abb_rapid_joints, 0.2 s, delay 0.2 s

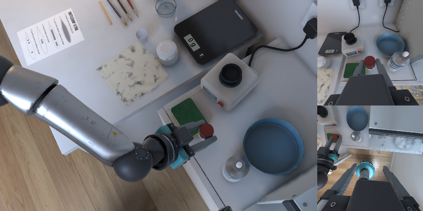R joints 119 18 -103 70 -63 97 -129, 460 -53 1106, 0 0 -100, 0 -100 0, 80. L joints 102 42 -120 110 41 -59 93, 540 150 920, 70 4 -71, 5 -100 0, 35. Torso joints 214. Camera 437 20 1602, 6 34 -94, 86 -50 -12
T_ROB_R: MoveAbsJ [119.2,17.9,-102.5,70.3,-63.0,96.7,-129.0], vmax, fine, tool0;
T_ROB_R: g_MoveTo 80.0;
T_ROB_L: MoveAbsJ [101.7,41.5,-120.1,109.7,40.7,-58.7,93.3], vmax, fine, tool0;
T_ROB_L: g_MoveTo 34.5;
Set_torso [214.4];

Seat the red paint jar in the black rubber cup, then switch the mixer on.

T_ROB_R: MoveAbsJ [119.3,17.9,-102.5,70.2,-62.9,96.8,-129.0], vmax, fine, tool0;
T_ROB_L: MoveAbsJ [102.7,39.6,-118.8,93.2,50.6,-52.5,82.2], vmax, fine, tool0;
T_ROB_L: g_MoveTo 28.6;
